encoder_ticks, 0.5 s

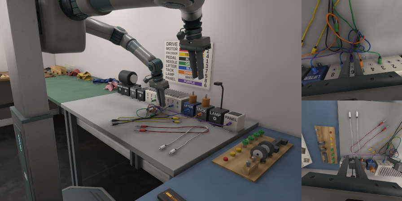R joints 100 91 -108 128 -104 74 -136, 449 -500 294, 24 -1 -97, 8 100 1, 23. L joints 74 -7 -117 72 -115 61 -88, 599 -133 46, 25 0 -97, 0 100 0, 13. Torso joints 875. Base. Camera -339 -1077 460, 64 72 -28, 75 -66 0
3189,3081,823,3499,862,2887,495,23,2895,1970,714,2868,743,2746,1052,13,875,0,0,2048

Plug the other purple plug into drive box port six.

3188,3081,823,3500,862,2887,496,23,2892,1960,719,2831,758,2741,1023,0,875,0,0,2048
